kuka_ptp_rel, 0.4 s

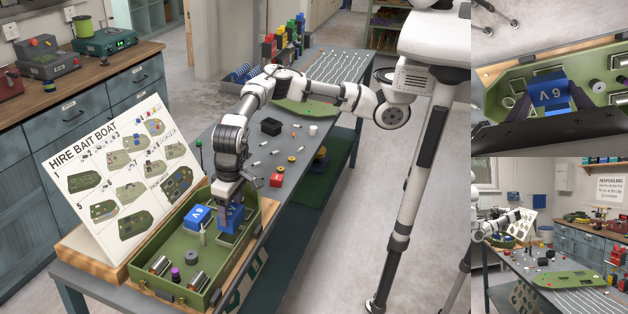R joints -17 103 -93 84 -77 89 -80, 531 495 107, 0 -1 -100, -1 100 -1, 70. Torso joints 630. Base. Camera 149 1178 790, 39 -74 -55, -89 -46 -2

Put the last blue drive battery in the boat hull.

PTP_REL {A1 -0.11, A2 -1.33, A3 -1.20, A4 0.62, A5 -1.22, A6 -1.44, A7 0.50}
GRIP(59.6)
